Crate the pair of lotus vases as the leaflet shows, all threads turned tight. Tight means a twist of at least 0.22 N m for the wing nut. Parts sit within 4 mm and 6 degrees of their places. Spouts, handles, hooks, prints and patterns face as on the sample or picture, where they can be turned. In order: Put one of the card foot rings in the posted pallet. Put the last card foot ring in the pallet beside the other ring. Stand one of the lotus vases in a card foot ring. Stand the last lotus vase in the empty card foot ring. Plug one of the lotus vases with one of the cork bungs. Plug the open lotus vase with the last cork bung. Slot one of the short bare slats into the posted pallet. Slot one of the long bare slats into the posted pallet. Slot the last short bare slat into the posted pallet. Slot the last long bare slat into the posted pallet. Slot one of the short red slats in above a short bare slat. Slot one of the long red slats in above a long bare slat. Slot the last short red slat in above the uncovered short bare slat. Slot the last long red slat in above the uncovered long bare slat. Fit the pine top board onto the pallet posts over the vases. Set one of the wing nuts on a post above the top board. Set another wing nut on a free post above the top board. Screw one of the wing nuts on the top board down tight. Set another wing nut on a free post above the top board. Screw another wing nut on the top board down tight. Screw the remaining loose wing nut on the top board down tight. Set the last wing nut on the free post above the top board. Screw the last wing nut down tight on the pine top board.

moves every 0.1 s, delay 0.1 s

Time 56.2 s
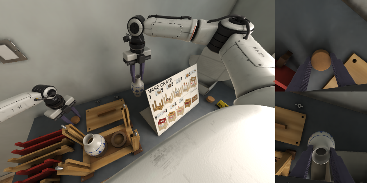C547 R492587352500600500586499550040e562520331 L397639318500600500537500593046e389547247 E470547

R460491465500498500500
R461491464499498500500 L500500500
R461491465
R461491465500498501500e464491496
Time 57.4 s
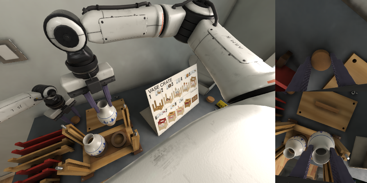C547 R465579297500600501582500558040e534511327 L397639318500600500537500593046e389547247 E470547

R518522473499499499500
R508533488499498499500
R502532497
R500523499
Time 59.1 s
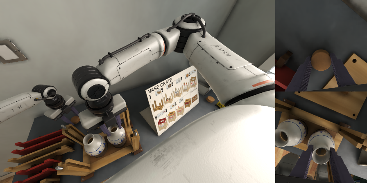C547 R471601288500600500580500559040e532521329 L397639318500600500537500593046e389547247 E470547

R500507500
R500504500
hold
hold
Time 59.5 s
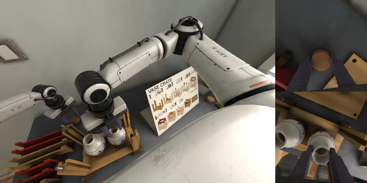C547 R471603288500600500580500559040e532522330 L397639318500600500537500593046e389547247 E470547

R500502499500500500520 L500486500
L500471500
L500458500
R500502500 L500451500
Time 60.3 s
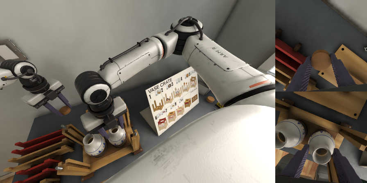C547 R471601287500600500580500559060e532521329 L398604317500600501537499593046e384530243 E470547

R506466503e511478498 L520453485
R513465506 L527459479
R528481512 L533467474
R542499518 L537475471e497482489
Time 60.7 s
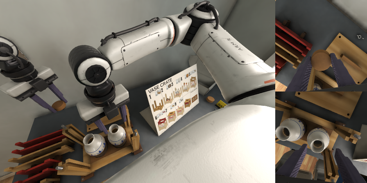C547 R477589290500600500580500560070e541514330 L409586309500600501537499593046e382521238 E470547

R549508521 L540479470
R549510521 L542480469
R549509521500499499500 L541481468
R548509522 L540481468
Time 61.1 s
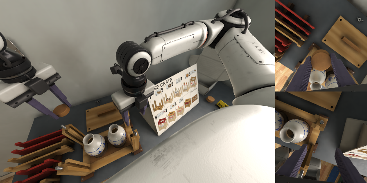C547 R499592299499600500580501560070e568520330 L426577295500600501537499593046e381514234 E470547

R548509521e561511482 L541481469
R549509521 L541484470
R549508521 L538499472e508489506
R548508522 L532517476
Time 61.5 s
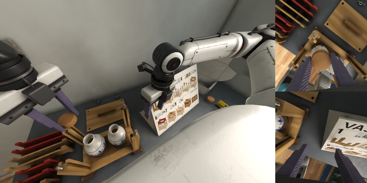C547 R520596309499600500580501560070e595526318 L443572282499600501537499593046e384508235 E470547

R548509522 L518532486
R548509522 L506540496
R549509522 L501535500
R549508522 L500524500
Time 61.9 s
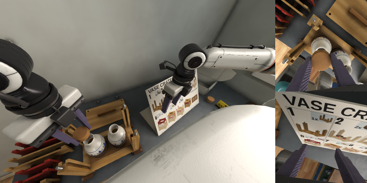C547 R542600318500600499580501560070e615534299 L448586278500600500537500593046e384514238 E470547

R549508521 L500512500
R548509521e519512462
R548509522501499500500e514511466
R548508522e510509471
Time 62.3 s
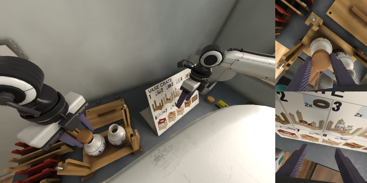C547 R563604327499600500580501561070e623539282 L448589278500600500537500593046e384516239 E470547

R548508521e507505477
R548508522e504503484
R549508522e503501488
R548509521e502502491
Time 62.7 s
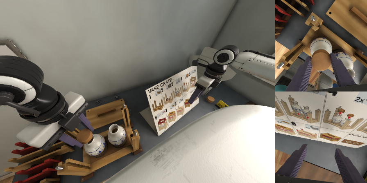C547 R585607337499600500579501561070e626540273 L448589278500600500537500593046e384516239 E470547

R548509521e501502495
R548508522e500500500
R548508522e499498505
R548509522e498498509
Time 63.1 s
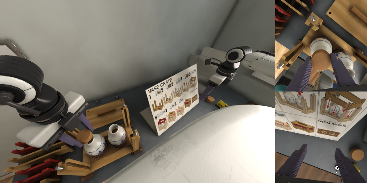C547 R606611346499600500579501561070e626541273 L448589278500600500537500593046e384516239 E470547

R548509522e497497512
R547509522501499499500e496498515
R546511522 Le501497500
R542516520
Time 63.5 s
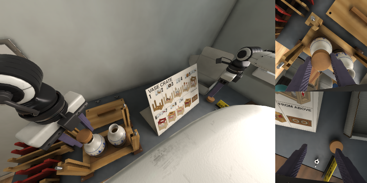C547 R627615355499600500579501561070e624539280 L448589278500600500537500593046e384515239 E470547

R528527514
R512536507
R503532504
R500523501
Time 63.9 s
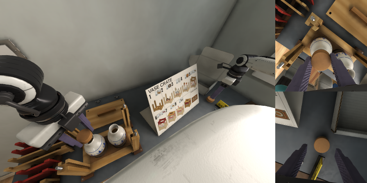C547 R635629358499600500579501562070e621538288 L448589278500600500537500593046e384515239 E470547

R499512500
hold
R500500501
R500500501
hold
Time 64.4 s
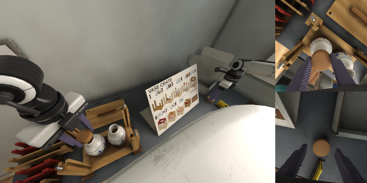C547 R635632358500600500579500561070e620538289 L448589278500600500537500593046e384515239 E470547

R500501500 L501501500
R500507500 L501502500
R500514501 L502504500
R500517501 L502506500
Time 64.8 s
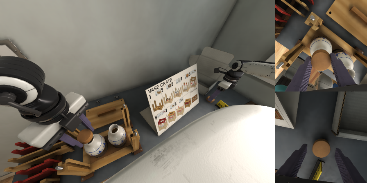C547 R635635359500600500579500562070e619538291 L448590278500600500537500593046e384516239 E470547

R500515501500500500466 L501506500
R501508500 L500507500
L499508500
R500500500 L500508499
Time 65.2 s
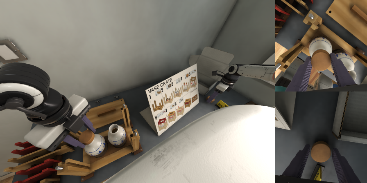C547 R636639359500600500579500562046e618538294 L449593278500600500537500593046e384517240 E470547

L500507499
L500504500
hold
hold
R500487500 L500500500500500500516
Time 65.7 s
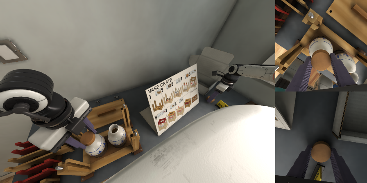C547 R635639359500600500579500562046e618538294 L449595278500600500537500593046e384518240 E470547

R499473500
R495462497499500500500
R489458495
R475467489
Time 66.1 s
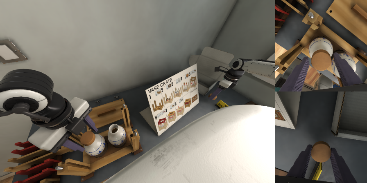C547 R634626358500600500579500561046e622538286 L449595278500600500537500593062e384518240 E470547

R461479482 L500498500
R454486479 L500487500
R452488478 L498474500
R451489478e504502485 L490468496
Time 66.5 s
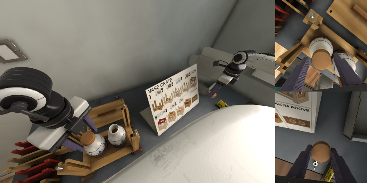C547 R617617351501600501579499561046e625538276 L449591278500600500537500593062e384516239 E470547

R451489478e503503489 L481469491
R451489478e501500496 L468478484
R451489478e500500500 L457489478
R451488479e499499504 L452493476
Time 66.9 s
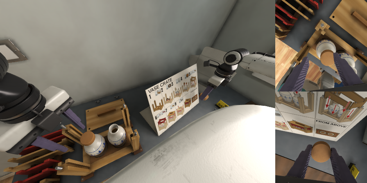C547 R596612342501600501579499561046e626538273 L438580273500600500537499593062e376514224 E470547

R452489479e499500506 L453494477
R452489479e498500510 L457494479
R452489479e495498517 L461495481
R452489479e493496522 L469496485
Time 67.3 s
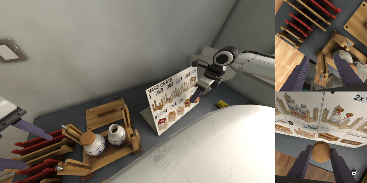C547 R575606333500600501579499561046e625538278 L418577263501600501537499593062e370518202 E470547

R453489478e491497525 L479498490
R453488479 L490499495
R453488480
R453489480
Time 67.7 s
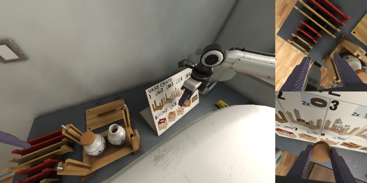C547 R554601323500600500579499562046e620536291 L410576259501600500537499593062e369520197 E470547

R452489479
R452488479
R453488479e462487542
R453488479e457483540
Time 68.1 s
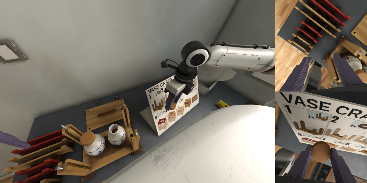C547 R533596314500600500579500562046e605531310 L410576259500600500537500593062e369520197 E470547

R453488480
R452488480
R452488479
R453489479
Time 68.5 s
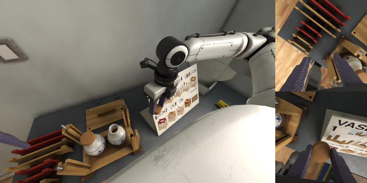C547 R512590305500600500579500562046e581524326 L410576259500600500537500593062e370520197 E470547

R453488479
R453488479e440483509
R452488479e440483503
R453489479e444487499
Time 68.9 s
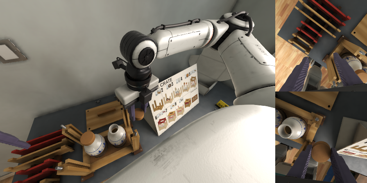C547 R491585296501600500579500561046e554517331 L410576259500600500537500593062e369520197 E470547

R454490480e448490495
R463500484
R473511488
R486518494
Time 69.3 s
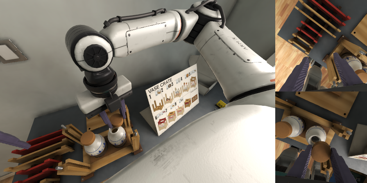C547 R473584288500600500579500561046e535515329 L410576259500600500537500593062e370520197 E470547

R496518499
R500511500
hold
L499500500
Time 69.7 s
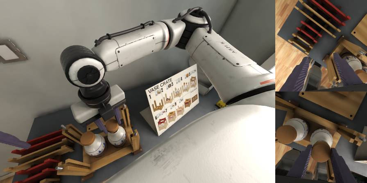C547 R471590287500600500579501562046e534518329 L410576259500600500537500593062e369520197 E470547

hold
R500501501 L500500500
R500503501
R500506501
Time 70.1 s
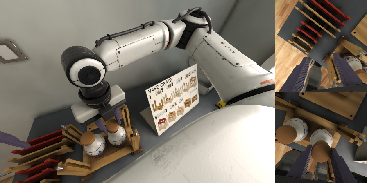C547 R471590288500600500579500562046e534518329 L410576259500600500537500593062e369520197 E470547

R500508500
R501509500
R501509499
R500509500
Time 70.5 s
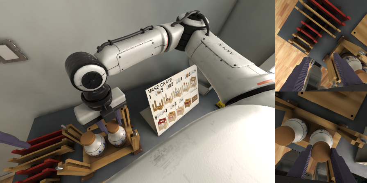C547 R471593288500600500579500561046e534520330 L410576259500600500537500593062e369520197 E470547

hold
hold
R500501500
hold
R500501500500500500516
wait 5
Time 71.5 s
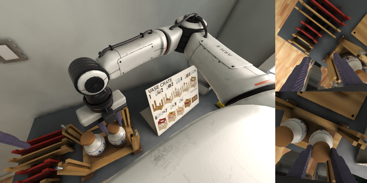C547 R471595288500600500579500562046e533521330 L410576259500600500537500593062e369520197 E470547

hold
hold
R500497500
R500486500
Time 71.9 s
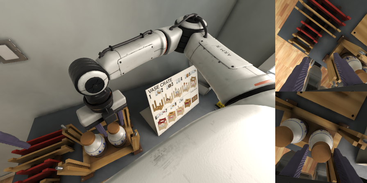C547 R471595288500600500579500562062e533521330 L410576259500600500537500593062e369520197 E470547

R501475501500500500528
R509469503
R520469507
R534479512e538489502
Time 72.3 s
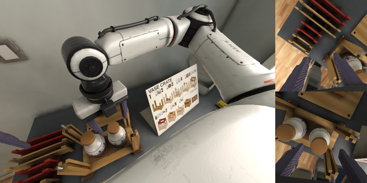C547 R476583289500600500579501562090e539515330 L410576259500600500537500593062e370520197 E470547

R545490516
R550495517500500499500
R550495518
R549495518
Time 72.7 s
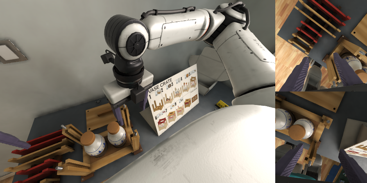C547 R496579296499600500579501562090e564516330 L410577259500600500537500593062e369520197 E470547

R549495517
R546496516
R541497515
R531497511
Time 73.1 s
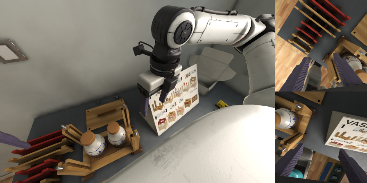C547 R516577303499600500579501562090e588521322 L410576259500600500537500593062e369520197 E470547

R521498507
R511499504
hold
hold
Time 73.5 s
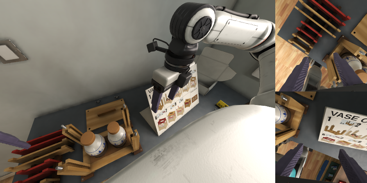C547 R522577305500600500579500562090e595523318 L410576259500600500537500593062e369520197 E470547

hold
B497500502
B491500508
B487500513
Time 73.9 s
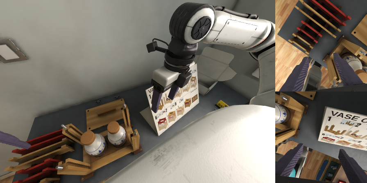C547 R522577305500600500579500562090e595523318 L410577259500600500537500593062e370520196 E470547

B490500509
R500500500
hold
hold
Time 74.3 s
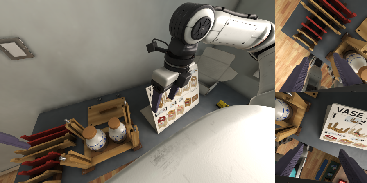C547 R522577305500600500579500562090e594523318 L410577259500600500537500593062e369520196 E470547

hold
hold
hold
hold
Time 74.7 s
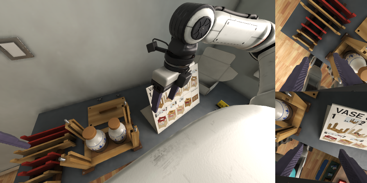C547 R522577305500600500579500562090e594523318 L410576259500600500537500593062e369520197 E470547

E513500
E538498
E561497
E569496
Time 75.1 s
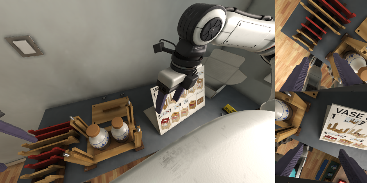C547 R531577301500600500586500551090e605523305 L415577270500600500549500587062e366520213 E477547

E553497
hold
hold
hold
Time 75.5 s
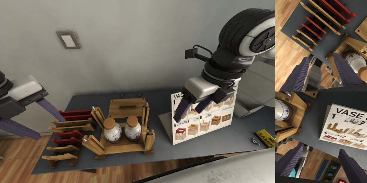C546 R543577293500600500594500535090e617524284 L423577283500600500564500577062e365520236 E488546

hold
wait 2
R500494500499496501470 L497509497500496500460
R501488501497491502500 L493518495500491500500
R504486504496487502500 L490526493500487500500
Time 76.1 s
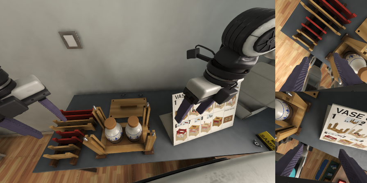C546 R544575293499600499592501539090e617523283 L422580283500600500561500580062e364522235 E488546

R508487507495485502500 L488531491500485500500
R513491511494484501500 L487534490500483500500
R517495515493483500500 L487535490500482500500
R519497517493483500500 L487535490500483500500
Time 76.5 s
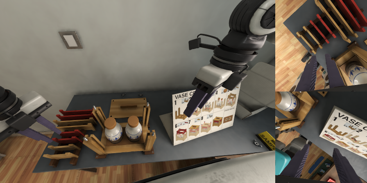C546 R548570297498599490581508558060e618525282 L417593279500600500540500592022e362529227 E488546

R520498518493483500500 L487535490500483500500
R520498518494483500500 L487535489500483500500
R520498518494483499500 L487535490500483501500
R520498518494483499500e496496505 L488532491500484501500
